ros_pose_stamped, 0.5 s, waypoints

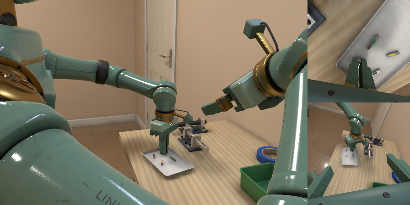R 497 -162 306, 11 88 -46, 92 9 39, 110. L 509 158 19, 0 -1 -100, -86 -51 1, 5. Camera 155 -549 439, 39 87 -29, 91 -40 0
right_pose: {position: {x: 0.4967, y: -0.1620, z: 0.3059}, orientation: {x: -0.496, y: -0.697, z: -0.455, w: 0.247}}
right_gripper: {position: 0.1100}
left_pose: {position: {x: 0.5094, y: 0.1583, z: 0.0186}, orientation: {x: 0.868, y: -0.496, z: 0.000, w: 0.005}}
left_gripper: {position: 0.0049}

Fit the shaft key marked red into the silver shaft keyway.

right_pose: {position: {x: 0.4968, y: -0.1620, z: 0.3058}, orientation: {x: -0.496, y: -0.697, z: -0.455, w: 0.247}}
left_pose: {position: {x: 0.5085, y: 0.1579, z: 0.0246}, orientation: {x: 0.867, y: -0.498, z: 0.000, w: 0.005}}
left_gripper: {position: 0.0000}
